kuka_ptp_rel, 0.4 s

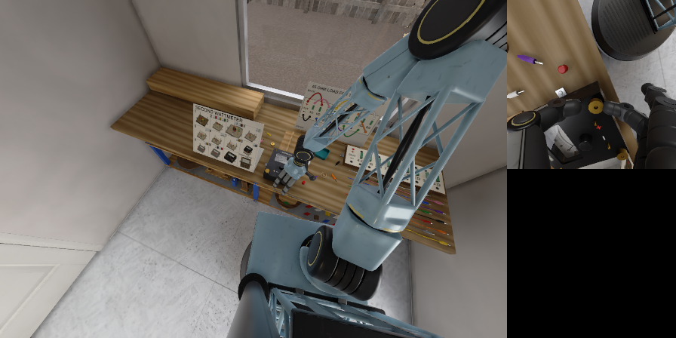R joints 13 37 28 141 -72 17 -59, 448 91 833, 0 0 -100, -77 63 0, 32, tips 0 -28 158, 30 95 176, 0 28 161, -30 96 176. Torso joints 530. Base. Camera 4 217 1664, 48 10 -87, 20 -98 0

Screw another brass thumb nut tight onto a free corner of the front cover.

PTP_REL {A1 -1.43, A2 0.70, A3 1.13, A4 -1.43, A5 1.95, A6 1.24, A7 0.04}
GRIP(24.5)
SET_thumb({thumb_x 0.0, thumb_y 1.0, thumb_z 0.0})
SET_middle({middle_x 0.0, middle_y -2.2, middle_z -1.1})
